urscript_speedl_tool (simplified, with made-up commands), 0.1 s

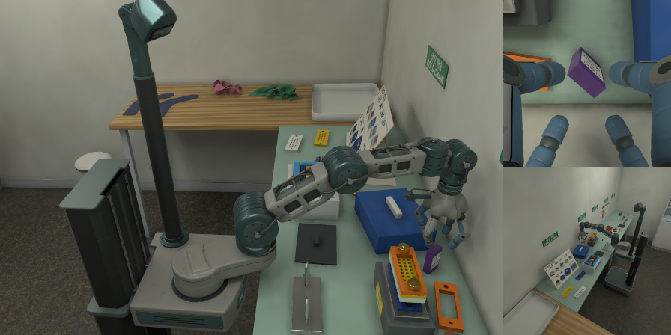R 491 808 918, 0 100 0, 78 0 62, 64, tips 0 -41 158, 41 0 158, 0 41 157, -42 0 158. Base. Camera 1789, -3 52 86, 100 5 0

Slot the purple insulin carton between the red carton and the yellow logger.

speedl(in_tool([0.003, 0.001, 0.108, 0.01, -0.04, 0.00]), a=5)
rq_move(154)
set_thumb([0.000, 0.000, 0.000])
set_index([0.000, 0.000, 0.000])
set_middle([0.000, 0.000, 0.000])
set_ring([0.000, 0.000, 0.000])
set_base([0.000, 0.000, 0.00])
